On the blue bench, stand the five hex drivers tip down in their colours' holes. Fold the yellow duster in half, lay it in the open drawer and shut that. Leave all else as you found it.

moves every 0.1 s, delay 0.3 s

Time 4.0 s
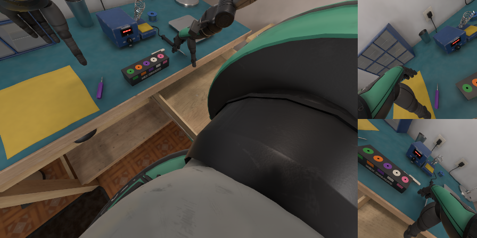C564 R514585363500600499429501570096t515488623i521606624m504606625r487607622l472604602e581481308 L436555322500600499572499430096t515512623i521394624m504394625r487393622l472396602e405521236 E454558

hold
E509497
E533491
E567481
E600472
E623465
E632462
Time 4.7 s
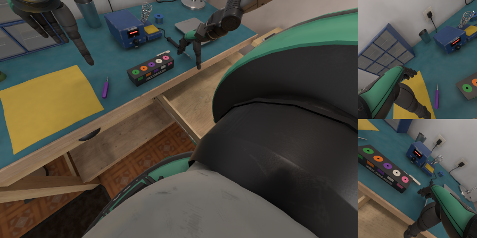C563 R535585358500600499441501581096t515488623i521606624m504606625r487607622l472604602e592481293 L452556330500600499559499420096t515512623i521394624m504394625r487393622l472396602e407521250 E464556

E626464
E604471
E569481
hold
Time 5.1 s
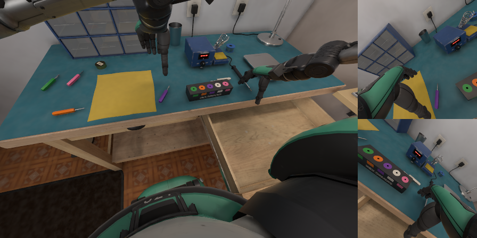C556 R595588320499600499490501600096t515488623i521606624m504606625r487607622l472604602e611483235 L509558339499600499510499400096t515512623i521394624m504394625r487393622l472396602e430524293 E495547

hold
hold
hold
hold
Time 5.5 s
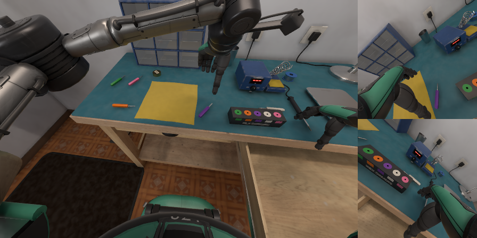C553 R610589302499600499508501600096t515488623i521606624m504606625r487607622l472604602e610484214 L528559335499600499492499400096t515512623i521394624m504394625r487393622l472396602e442525304 E505544

hold
R500485500e499501487
R501470500e498504474
R500464499e498506471
R499467498
R499479499
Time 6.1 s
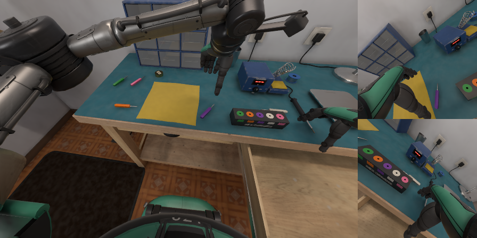C553 R610585301499600499508501600096t515488623i521606624m504606625r487607622l472604602e610485209 L529559335499600499492499400096t515512623i521394624m504394625r487393622l472396602e442525304 E505544

hold
R500499501
R500500501
hold
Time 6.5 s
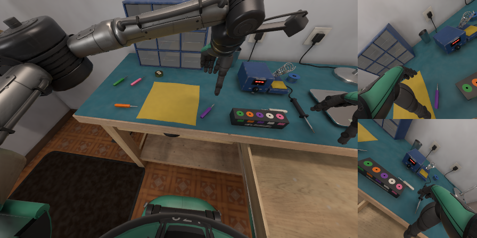C553 R610574301499600499508501600096t515488623i521606624m504606625r487607622l472604602e609487202 L529559335499600499492499400096t515512623i521394624m504394625r487393622l472396602e442525304 E505544

R500499501
R500498504500499499500
R500496508500497499500e510512500
R500494512500494499500e516521500
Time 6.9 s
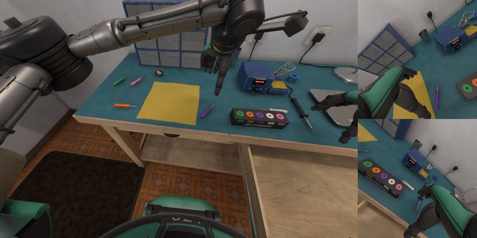C553 R610573302499600499508501600096t515488623i521606624m504606625r487607622l472604602e610487202 L529559335499600499492499400096t515512623i521394624m504394625r487393622l472396602e442525304 E505544

R501492516500493499500e519526502
R501489518500492498500e520531506
R500486521501491498500e521535509
R499483523501490498500e522540513
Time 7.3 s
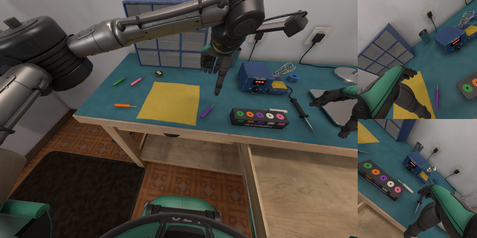C553 R610571306501600499500501600096t515488623i521606624m504606625r487607622l472604602e615494203 L529559335499600499492499400096t515512623i521394624m504394625r487393622l472396602e442525304 E505544

R499482524501489498500e520542518
R498481523501489498500e517544523
R498480521500489499500e514546526
R496478519500489500500e510543531
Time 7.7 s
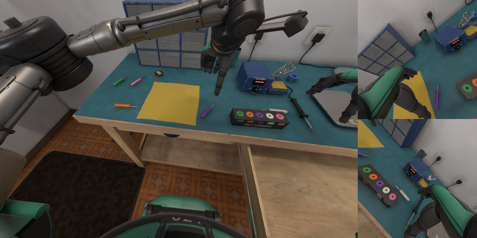C553 R610564316504600501485500599096t515488623i521606624m504606625r487607622l472604602e624511209 L529559335499600499492499400096t515512623i521394624m504394625r487393622l472396602e442525304 E505544

R495480517500489501500e505538533
R494482515500489501500
R492485512499489501500
R492486510499490502500
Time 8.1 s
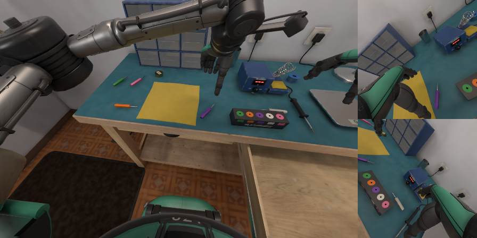C553 R608555325504600502467499594096t515488623i521606624m504606625r487607622l472604602e628529221 L529559335499600499492499400096t515512623i521394624m504394625r487393622l472396602e442525304 E505544

R492489507499491502500e494522530
R493492505499493501500e494518524
R495495503499494501500e495512518
R497496502499496501500
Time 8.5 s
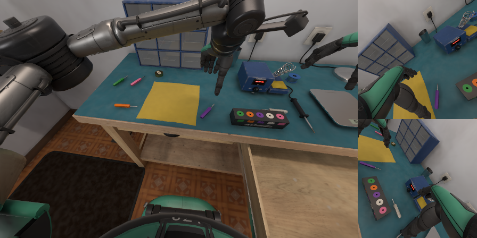C553 R605549329501600501454500589096t515488623i521606624m504606625r487607622l472604602e627540234 L529559335499600499492499400096t515512623i521394624m504394625r487393622l472396602e442525304 E505544

hold
R499499500
hold
hold
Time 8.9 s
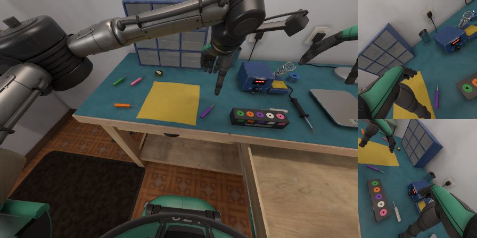C553 R604548330500600500450500586096t515488623i521606624m504606625r487607622l472604602e625543239 L529559335499600499492499400096t515512623i521394624m504394625r487393622l472396602e442525304 E505544

hold
Lm500503500
Li498500500m500520498r500513502l500503502
Li496500500m500547483r500540494l502524507
Li495500500m502555459r502561468l506556494
Lm502539454r503550450l507561465
Li498500500m502515468r502524457l504537454
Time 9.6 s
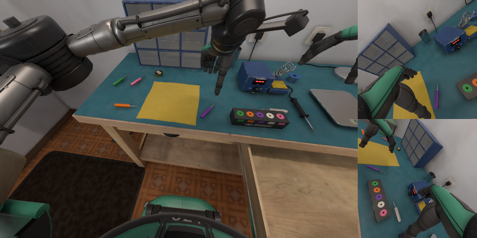C553 R604548330500600500450500586096t515488623i521606624m504606625r487607622l472604602e626543239 L529559335499600499492499400096t515512623i520394624m504407624r487401623l472398604e442525304 E505544

Lr501505479l501509465
Lm500500496l500500488
Lr500500495l501499495
Rm500497500 Lr500499495
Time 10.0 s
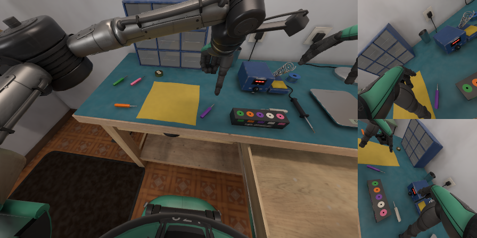C553 R604548330500600500450500586096t515488623i521606624m504606625r487607622l472604602e626543239 L529559335499600499492499400071t515512623i516395624m506456576r490460572l478462565e442525304 E505544

Ri498500500m500480498r500487501l500497502
Ri496500500m500453483r500460494l502476507
Ri495500500m502444459r502439468l506444494
Rm503461454r503450451l507439465
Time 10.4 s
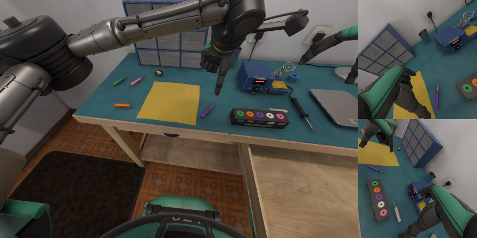C553 R604548330500600500450500586096t515488623i521606624m504600625r487604622l472604603e626543239 L529559335499600499492499400072t515512623i515394624m506456574r490460567l479461560e442525304 E505544

Ri498500500m502485468r502477453l504463454
Rr501496475l501491465
Rm500500496r500500491l500500488
Rl501500498
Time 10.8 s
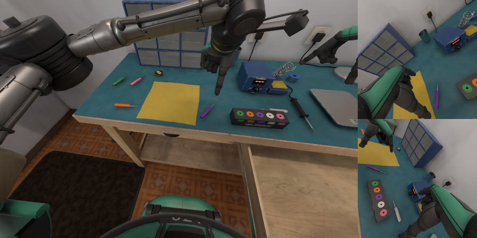C553 R604548330500600500450500586072t515488623i516604624m506544582r490541582l478540584e626543239 L529559335499600499492499400072t515512623i515394624m506456574r490460566l479461560e442525304 E505544

Rr500500499l501500498e498506503
Rl500501497e494516511
Re490523516
Rl500501499e488524519
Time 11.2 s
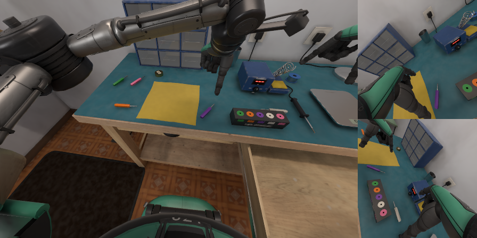C553 R604548330500600500450500586072t515488623i515606624m506544574r490540567l479538562e625544240 L529559335499600499492499400072t515512623i515394624m506456574r490460566l479461560e442525304 E505544

Re485524521
Re483524523
Re482521522
R499500499
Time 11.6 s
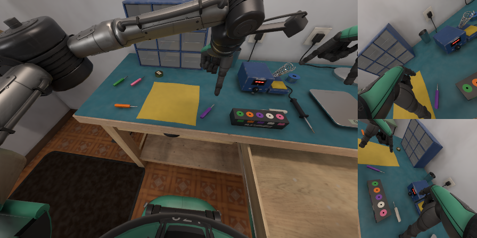C553 R604548330500600500450500586072t515488623i515606624m506544574r490540566l478539560e620554247 L529559335499600499492499400072t515512623i515394624m506456574r490460566l479461560e442525304 E505544

hold
L500499499
hold
hold
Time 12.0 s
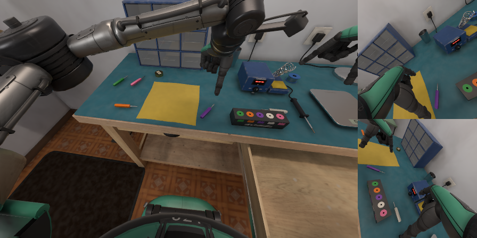C553 R604548330500600500450500586072t515488623i515606624m506544574r490540566l478539560e616559253 L529559335499600499492499400072t515512623i515394624m506456574r490460566l479461560e442525304 E505544

R502507501499504502500t500503501i500497501
R505516502498509504500t500509502i500492502e505503486
R509525502497514506500t500511501i500489501e506507481
R511530501497517508500t500511500i500487499
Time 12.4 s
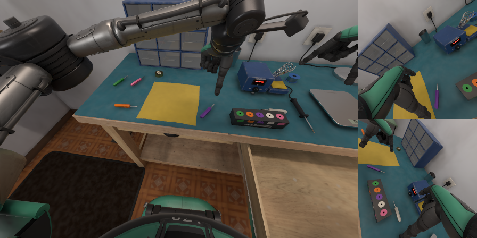C553 R604548330500600500450500587072t515488623i515605624m506544574r490540566l478539560e616560252 L529559335499600499492499400072t515512623i515394624m506456574r490460566l479461560e442525304 E505544

R512537502497520510500t500509498i500489494
R513540503498523511500t500509492i500488486
R513541502498523511500t500512485i500489484
R513537501499521510500t501510485i501490489
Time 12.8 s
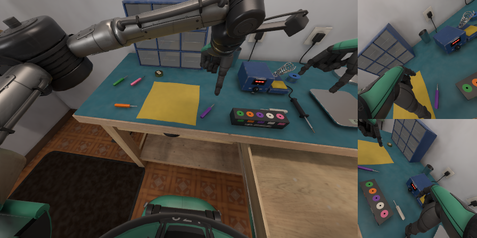C553 R608561331487599497474500597049t515502624i516588623m506544574r490540566l478539560e617565244 L529559335499600499492499400072t515512623i515394624m506456574r490460566l479461560e442525304 E505544

R511532501500518509500t501510489i501490495
R509527500501515507500t501512495i501492499
R506522500501510504500t500505498i501498499m500500499r500500499
R503517500500506502500t500501500i500499500m500499500r500499500
